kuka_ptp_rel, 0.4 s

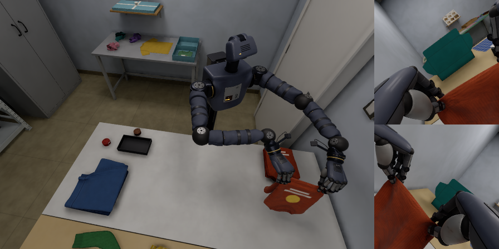R joints 89 26 -83 93 29 -74 79, 701 -65 1119, 46 3 -89, 89 -9 45, 0, tips 16 37 125, 21 54 127, 2 51 126, -13 47 122, -28 49 109. L joints 90 18 -81 43 113 -37 -29, 798 57 1119, 29 -35 -89, -68 58 -45, 1, tips 15 -37 125, 22 -54 127, 2 -53 127, -13 -47 121, -28 -48 109. Torso joints 713. Base. Camera 795 -622 1908, -57 26 -78, 40 92 2

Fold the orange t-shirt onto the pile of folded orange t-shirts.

R: PTP_REL {A1 -0.11, A2 -0.35, A3 -0.08, A4 -0.95, A5 0.08, A6 0.52, A7 -0.30}
R: GRIP(0.0)
L: PTP_REL {A1 -0.31, A2 -0.96, A3 0.68, A4 -2.04, A5 0.62, A6 -0.64, A7 -1.54}
L: GRIP(0.0)
SET_base({forward 0.1, left 0.0, turn_left 6.03})
